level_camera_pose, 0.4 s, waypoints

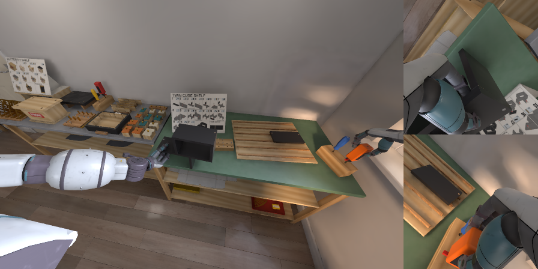R 846 554 448, 0 100 1, -16 -1 99, 40, tips 21 25 153, 30 85 155, 6 86 154. L -212 635 518, 43 0 90, 0 -100 0, 10, tips 20 -37 155, 29 -67 153, 6 -67 154. Base. Camera 755, 0 71 71, 100 0 0
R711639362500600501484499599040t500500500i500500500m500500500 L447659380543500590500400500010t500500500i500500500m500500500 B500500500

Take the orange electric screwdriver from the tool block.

R711639362500600501484499599021t504539488i500474492m500488496 L447659380543500590500400500000t502481495i500509497m500504498
